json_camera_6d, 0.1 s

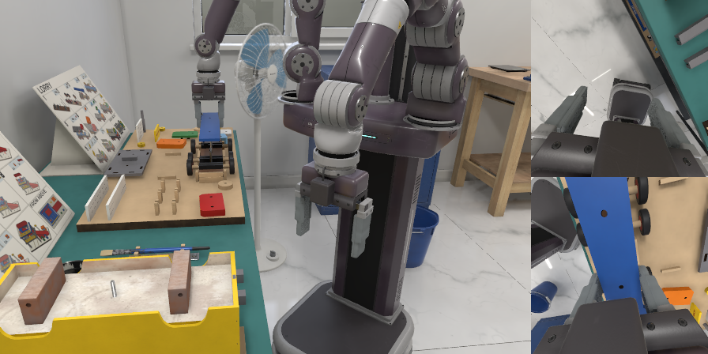R -167 -163 1220, -1 92 40, -99 3 -10, 56. L 107 99 677, -1 92 40, -79 -25 57, 94. Base. Camera 483, 1 -92 -40
{"right": {"position": [-0.167, -0.163, 1.220], "rotation": [0.105, 0.395, -0.913, -0.994, 0.028, -0.102], "gripper": 0.056}, "left": {"position": [0.107, 0.099, 0.677], "rotation": [-0.619, 0.308, -0.723, -0.785, -0.251, 0.566], "gripper": 0.094}, "base": [0.000, 0.000, 0.000]}

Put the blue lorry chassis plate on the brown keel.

{"right": {"position": [-0.167, -0.159, 1.222], "rotation": [0.105, 0.395, -0.913, -0.994, 0.028, -0.102], "gripper": 0.047}, "left": {"position": [0.107, 0.099, 0.677], "rotation": [-0.619, 0.307, -0.723, -0.785, -0.252, 0.565], "gripper": 0.094}, "base": [0.000, 0.000, 0.001]}
